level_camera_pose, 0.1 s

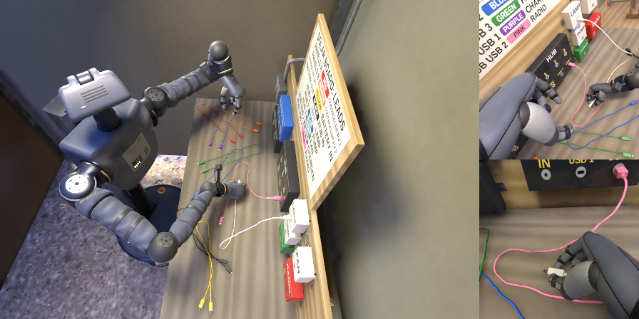R 48 1103 604, 15 76 64, 97 1 -23, 0, tips 16 36 123, 17 57 124, 7 45 63, -10 43 56, -22 41 51. L -6 753 753, -16 97 -21, -80 0 60, 24, tips 15 -20 125, 16 -74 126, 6 -44 74, -10 -41 66, -21 -39 60. Base. Camera 1116, 4 83 56, 100 -5 0
R512776401515576564597501477000t500500500i500500500m500500500r500500500l500500500 L498688438484597479420500560024t500500500i500500500m500500500r500500500l500500500 B500500500

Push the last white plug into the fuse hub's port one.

R510769397515576563597500477000t502521491i503479490l500501500 L499688438484597479420500560024t500501500
